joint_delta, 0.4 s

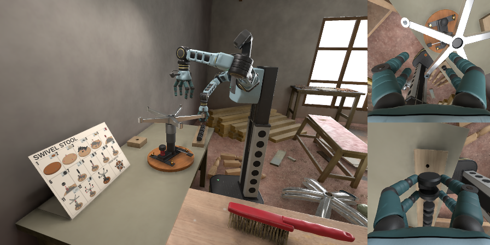R joints 64 75 -104 127 -122 64 64, 308 -277 126, 0 -1 -100, -100 7 0, 36, tips 20 -25 130, 19 27 131, -19 26 131, -19 -25 131. L joints 136 63 -120 98 -70 99 -17, 455 339 473, 0 0 -100, 67 -74 0, 75, tips 19 46 131, 19 -45 131, -19 -46 132, -19 45 131. Torso joints 733. Base. Camera 384 1359 670, 6 -94 -34, -100 -7 2

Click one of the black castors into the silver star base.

R623375554515631641393485t499530486i500452471m500454472r500545473 L501500501499501501500501t500500500i500499500m500499500r500500500 T499 B500500500
